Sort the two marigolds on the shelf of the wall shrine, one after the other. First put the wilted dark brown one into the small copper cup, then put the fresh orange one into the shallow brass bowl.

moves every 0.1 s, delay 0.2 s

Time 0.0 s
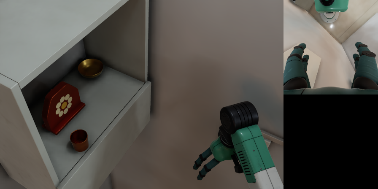C548 R562720373500600500403500477126t518426647i518574647m482574647r482426647e583697312

hold
R500499500
R500495500e500495500
R500490500e500489500
R500484500e500483499
R500480500e500480500
R500475500e499478502
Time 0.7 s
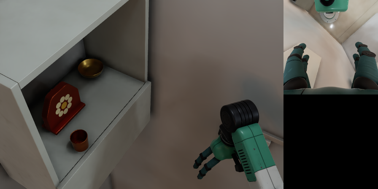C548 R562718373500600500403500477126t518426647i518574647m482574647r482426647e583695312

R500473500e499478502
R500472500e500477501
R500475500e500476500
R500476500e500477499
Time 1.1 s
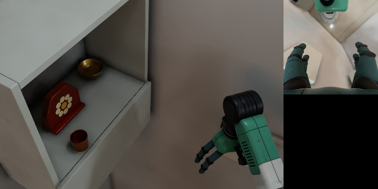C548 R562708373500600500403500477126t518426647i518574647m482574647r482426647e583687313

R500477500e500477500
R500477500e500477499
R500476500e500477500
R500477500e500477500
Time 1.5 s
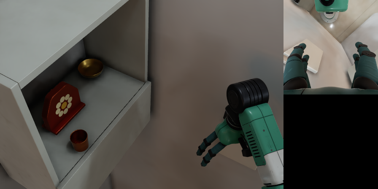C548 R562696373500600500403500477126t518426647i518574647m482574647r482426647e583674313

R500477500e500477500
R500476500e500477500
R500475500e500477499
R500476500e500477499
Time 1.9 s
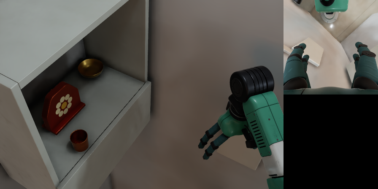C548 R562687373500600500403500477126t518426647i518574647m482574647r482426647e583664313

R500476500e500477499
R500476500e500477500
R500476500e500477499
R500476500e500477500
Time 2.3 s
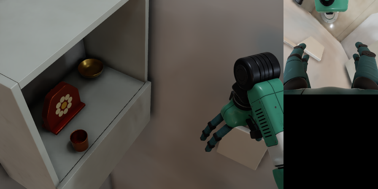C548 R562677373500600500403500477126t518426647i518574647m482574647r482426647e583654313

R500476500e500477500
R500478500e500477500
R500481500e501478498
R500486500e501480497
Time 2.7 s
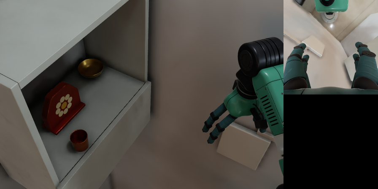C548 R562667373500600500403500477126t518426647i518574647m482574647r482426647e583645313

R500491500e501488498
hold
hold
hold
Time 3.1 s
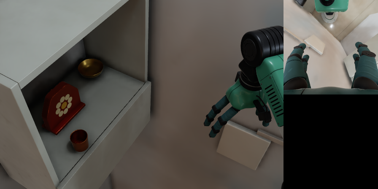C548 R563662373500600500403500477126t518426647i518574647m482574647r482426647e583639312

hold
R491500501502508501500t500502500i500498500m500498500r500502500
R481500502504517502500t500512500i500488500m500488500r500512500
R470500503506527505500
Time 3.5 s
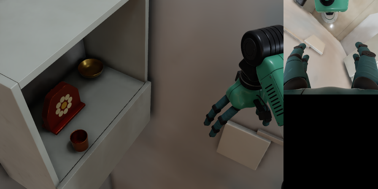C548 R562662373500600500403500478126t518426647i518574647m482574647r482426647e583639312

R462500504508534507500t500510499i500489499m500489499r500511499
R457500505508539510500t500507499i500490499m500490499r500510499
R454500506507541513500t500506500i500489500m500489500r500511500
R454500506506542516500t500505500i500488500m500488500r500512500
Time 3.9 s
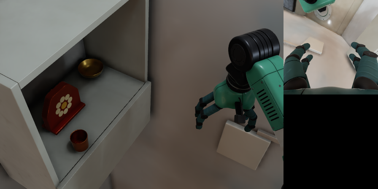C548 R549662374495599511402494517105t518439646i518560647m482560647r482440647e582639311

R454500506504541518500t500506500i500487500m500487500r500513500
R454500506502541521500t500507500i500488500m500488500r500512500
R454500506500539522500t500508500i500488500m500488500r500512500
R454500507497539524500t500509500i500488500m500488500r500512500
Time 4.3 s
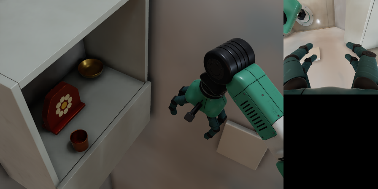C548 R532662376486596522426474562086t518446646i518547647m482547647r482453647e581639311

R455500507495537525500t500509500i500490500m500490500r500510500
R455500507492536526500t500509500i500495500m500495500r500505500
R456501506490535527500t500512500i500496500m500496500r500504500
R457501506488533527500t500501500i500498500m500498500r500502500
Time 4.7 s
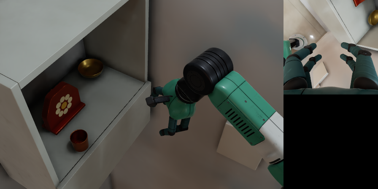C548 R511662379469589532487463592059t518458646i518533647m482533647r482467647e578640312

R461500506488530526500t500509498i500483496m500483496r500517496
R468500506488524522500t500505500i500499500m500499500r500501500
R475500504490517517500t500505500
R483500503493511511500t500501501
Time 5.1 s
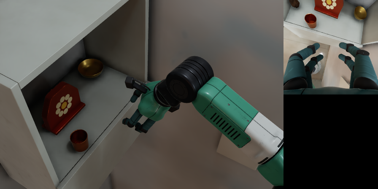C548 R493662381453581535540484590041t518467646i518524645m482524645r482476645e576640314

R490500502496507507500
R495500501498504504500
R498500500499502502500
R499500500
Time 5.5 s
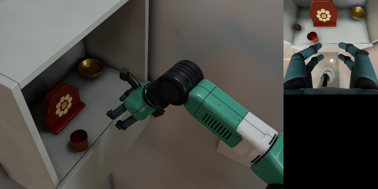C548 R487662383447577535554499584044t518470646i518529647m482529647r482471647e574640315

hold
hold
hold
Rt500518500
Rt500527494
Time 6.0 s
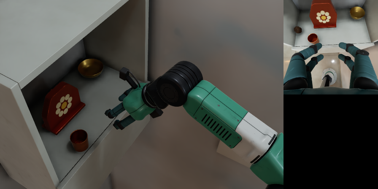C548 R486662382447577535555500584044t518470646i518529647m482529647r482471647e574640315

Rt500533485
Rt500531481
Rt500525483
Rt500516488
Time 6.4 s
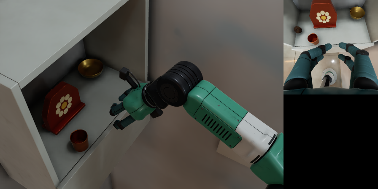C548 R486662383447577535555500584008t518505634i518529647m482529647r482471647e574640315

hold
hold
Rt500501499
Rt500501496
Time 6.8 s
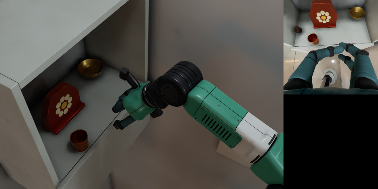C548 R486662383447577535555500584000t518522622i518529647m482529647r482471647e574640315

Rt500500496
Rt500500496
Rt500500496
R495500499500497501500t500500496
R486501496501493502500
R474503493502487504500t500500499
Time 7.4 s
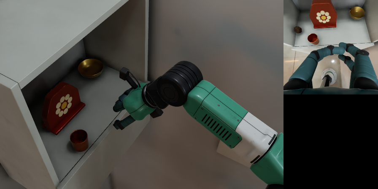C548 R486662382446577535555500584000t518522616i518529647m482529647r482471647e574640315

R463504489502481505500
R455505487502476506500
R450507486502473508500t500500501
R447509486502472509500
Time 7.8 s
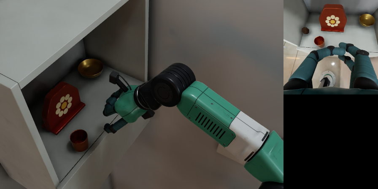C548 R477663379438573527540500592000t518522614i518529647m482529647r482471647e571641317

R447511486501471509500t500500501
R448515486500470510500t500500501
R450519488499471510500t500500502
R456521489498473509500t500500501
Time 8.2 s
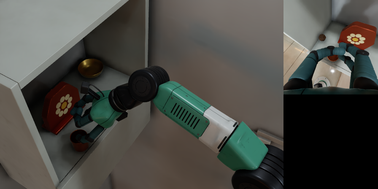C548 R453667372424565498497500600000t518522615i518529647m482529647r482471647e556646329

R464520491498477507500t500500498
R475516494498483506500t500500497
R484511496498489504500
R492507498498493503500
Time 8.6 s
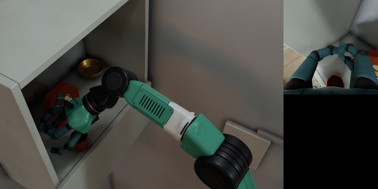C548 R436674366423556469462500593000t518522615i518529647m482529647r482471647e541657341

R496504499
R498502500
hold
hold
